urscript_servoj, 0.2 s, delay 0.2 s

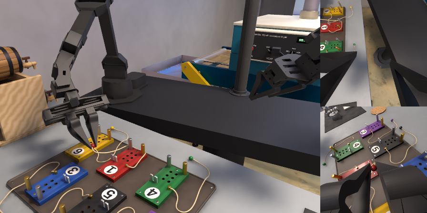R joints 19 20 100 60 38 94, 525 -199 81, 33 67 -66, 89 -45 -1, 10. L joints 38 3 98 37 70 86, 312 128 181, -20 -56 -80, -87 49 -12, 66. Camera 884 157 394, -81 -41 -42, -45 89 0
servoj([0.3244, 0.3556, 1.7405, 1.0435, 0.6624, 1.6325]) # right
rq_move(216) # right
servoj([0.6583, 0.0573, 1.7078, 0.6509, 1.2282, 1.4972]) # left
rq_move(0) # left

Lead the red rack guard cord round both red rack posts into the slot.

servoj([0.3360, 0.4215, 1.6938, 1.0537, 0.6347, 1.6265]) # right
rq_move(255) # right
